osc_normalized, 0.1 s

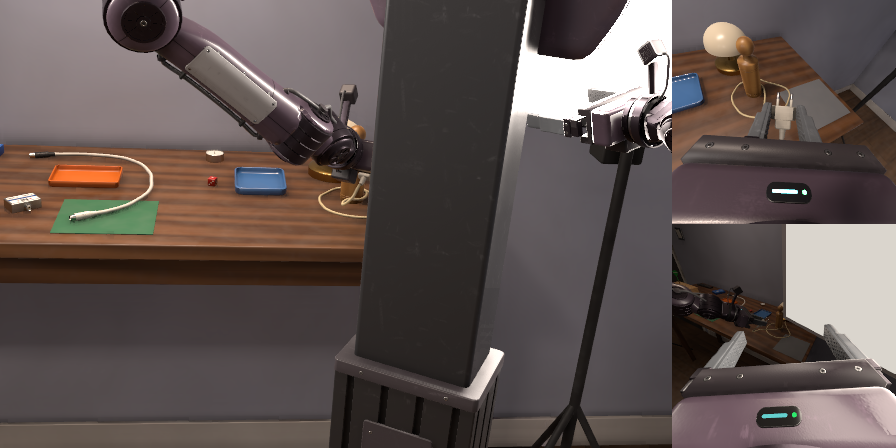R 291 -50 319, 54 83 -16, 84 -51 19, 110. L 402 279 131, 88 -1 -47, 0 -100 1, 34. Base. Camera -941 -231 635, 85 35 -39, 41 -91 7

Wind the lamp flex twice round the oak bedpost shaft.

[0.000, 0.000, 0.000, 0.000, 0.000, 0.000, -1.00, -0.095, 0.121, 0.005, -0.001, -0.008, 0.060, 0.66, 0.000, 0.000, 0.000]
